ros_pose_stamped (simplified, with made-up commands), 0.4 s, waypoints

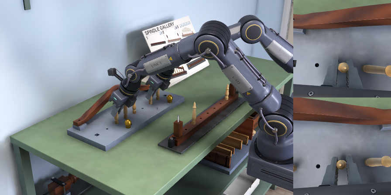R 627 137 63, 50 0 -87, 0 -100 0, 14. L 626 357 73, 50 0 -87, 0 -100 0, 14. Base. Camera -262 1312 725, 56 -72 -42, -79 -61 -1
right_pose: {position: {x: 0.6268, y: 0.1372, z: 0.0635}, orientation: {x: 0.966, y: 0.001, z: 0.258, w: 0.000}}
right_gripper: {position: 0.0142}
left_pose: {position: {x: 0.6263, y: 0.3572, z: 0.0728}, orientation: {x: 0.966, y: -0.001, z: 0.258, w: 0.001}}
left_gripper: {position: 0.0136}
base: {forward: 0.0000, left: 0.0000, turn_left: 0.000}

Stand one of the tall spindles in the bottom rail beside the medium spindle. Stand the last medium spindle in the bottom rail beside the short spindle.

right_pose: {position: {x: 0.6133, y: 0.1292, z: 0.1031}, orientation: {x: 0.966, y: 0.005, z: 0.258, w: -0.001}}
right_gripper: {position: 0.0003}
left_pose: {position: {x: 0.6119, y: 0.3454, z: 0.1142}, orientation: {x: 0.966, y: -0.001, z: 0.258, w: 0.001}}
left_gripper: {position: 0.0000}
base: {forward: -0.0002, left: -0.0001, turn_left: 0.000}
